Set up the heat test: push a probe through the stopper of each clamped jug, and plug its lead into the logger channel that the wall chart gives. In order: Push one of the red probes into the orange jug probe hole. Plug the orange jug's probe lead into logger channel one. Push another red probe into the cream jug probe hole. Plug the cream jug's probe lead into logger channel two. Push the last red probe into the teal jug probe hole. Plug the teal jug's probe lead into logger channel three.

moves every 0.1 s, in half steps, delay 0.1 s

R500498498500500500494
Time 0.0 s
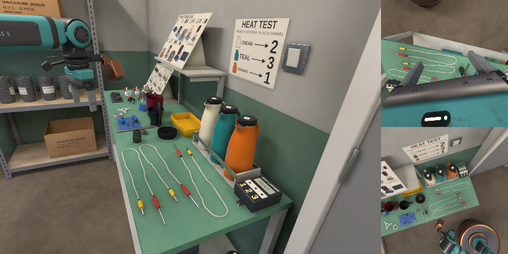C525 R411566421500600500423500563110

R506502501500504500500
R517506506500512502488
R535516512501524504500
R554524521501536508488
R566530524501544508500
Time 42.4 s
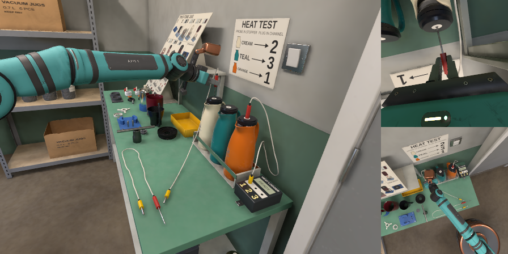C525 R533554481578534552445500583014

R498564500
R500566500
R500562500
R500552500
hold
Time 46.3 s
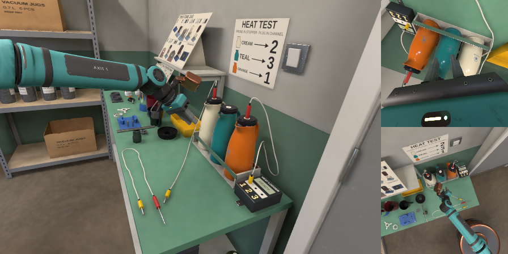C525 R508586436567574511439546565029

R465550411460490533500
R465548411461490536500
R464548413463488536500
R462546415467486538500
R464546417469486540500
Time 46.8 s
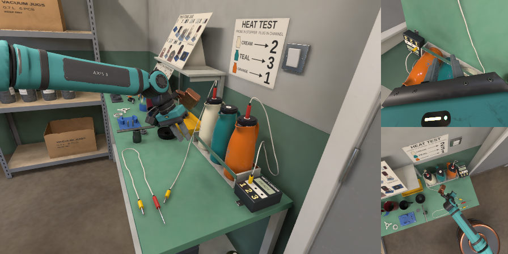C525 R500597417546588491423545545029

R464544419471486543500
R465548423473486543500
R467552427477486543500
R470558434478486546500
R473566440478486548500
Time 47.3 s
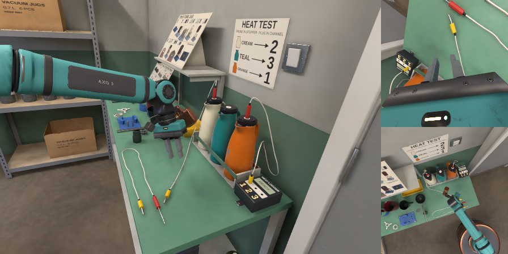C525 R493606403524595479410530531029

R476572449480486546500
R480570463483488540500
R485562474488492535500
R490542485
R495522493497498512500
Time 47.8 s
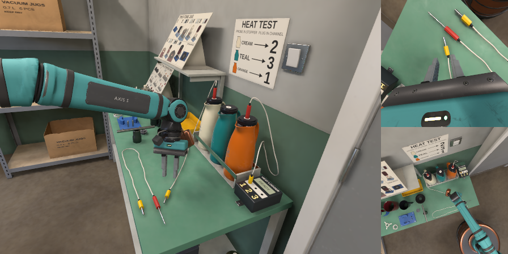C525 R488620394497595468402503520029

hold
hold
hold
hold
hold
R497512496
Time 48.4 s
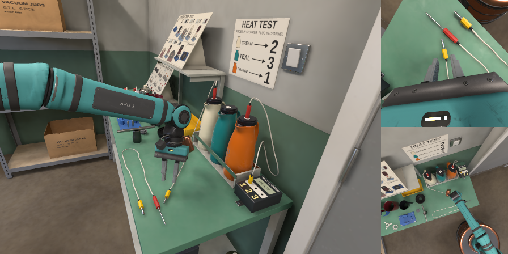C525 R488622393494594467402500519029

R497530490
R496550487
R497560488500498500500
R497558492
R497550494
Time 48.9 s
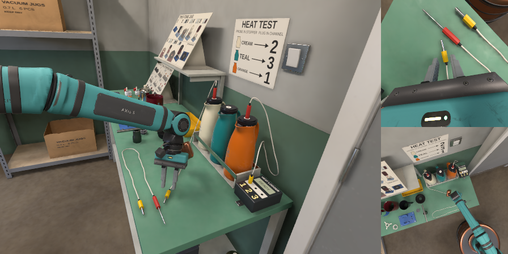C525 R488632391494594467402500518029

R498532498500500500500
R498516498
hold
R498500500500500500471
R498498500
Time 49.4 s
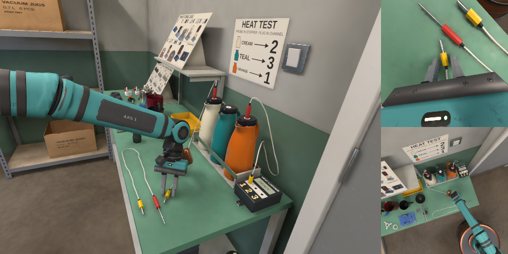C525 R488636391494594467402500518027

hold
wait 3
R498476500504502497500
R500456502509502495500
R505436505523502495500
R511430509536502498500
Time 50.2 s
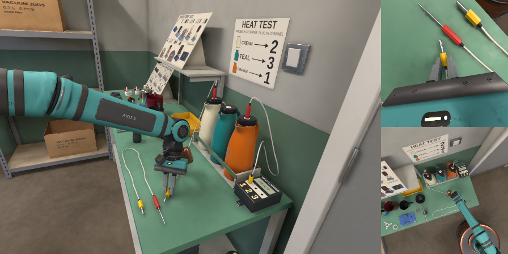C525 R488632391495595469402501519014

R519432512546502500500
R525438513550502500500
R531446514552502500500
R535454514552504500500
R538462515553504498500
